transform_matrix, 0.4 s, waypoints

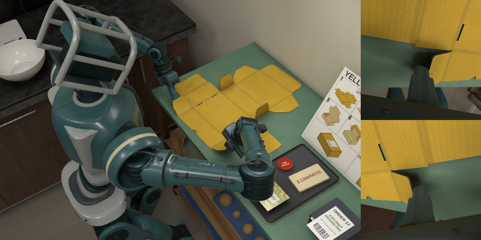R 409 -142 34, -4 38 -92, 6 -92 -38, 0. L 383 206 32, 3 -39 -92, 7 -92 39, 0. Base. Camera -128 -897 1243, 29 61 -74, 85 -52 -10
right matrix: 0.997 0.064 -0.039 0.409 0.074 -0.921 0.382 -0.142 -0.011 -0.384 -0.923 0.034; gripper: 0.000
left matrix: 0.997 0.066 0.035 0.383 0.074 -0.918 -0.391 0.206 0.006 0.392 -0.920 0.032; gripper: 0.000
base: 0.000 0.000 0.000

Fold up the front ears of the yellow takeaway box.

right matrix: 0.997 0.064 -0.045 0.404 0.077 -0.907 0.414 -0.087 -0.014 -0.416 -0.909 0.057
left matrix: 0.998 0.055 0.036 0.387 0.066 -0.902 -0.426 0.151 0.009 0.428 -0.904 0.056; gripper: 0.001
